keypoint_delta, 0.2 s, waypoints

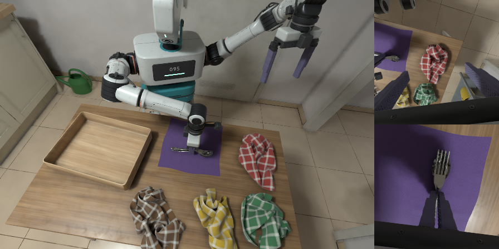R 68 772 426, 0 100 0, -14 0 -99, 6. L 368 431 552, 4 99 -15, 97 0 26, 128. Base. Camera 800, 5 80 59, 100 -6 0

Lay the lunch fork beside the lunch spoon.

R499500499503500515499500486 L500500500 B500500500
